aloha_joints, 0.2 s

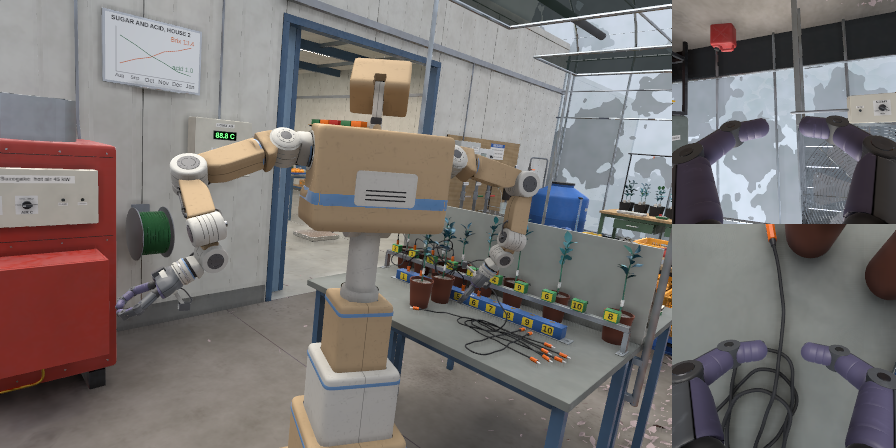R joints -35 84 -61 98 25 10 129, 85 -449 71, 35 36 -86, 72 -69 0, 28, tips 0 -22 130, 0 22 131. L joints -47 67 -100 89 70 -74 78, -276 680 212, -18 84 -51, -98 -21 0, 25, tips 0 21 130, 0 -20 131. Torso joints 678. Base. Camera -1285 517 625, 94 -30 -18, -29 -95 9
[-0.824, 1.178, -1.753, 1.545, 1.221, -1.286, 1.364, 0.20, 0.000, 0.021, 0.130, 0.000, -0.020, 0.131, -0.609, 1.460, -1.062, 1.712, 0.438, 0.183, 2.249, 0.22, 0.000, -0.022, 0.130, 0.000, 0.022, 0.131, 0.678, 0.000, 0.000, 0.000]

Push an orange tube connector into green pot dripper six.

[-0.824, 1.178, -1.753, 1.545, 1.221, -1.286, 1.364, 0.20, 0.000, 0.021, 0.131, 0.000, -0.021, 0.131, -0.559, 1.390, -1.040, 1.658, 0.359, 0.181, 2.225, 0.22, 0.000, -0.023, 0.130, 0.000, 0.022, 0.131, 0.678, 0.000, 0.000, 0.000]
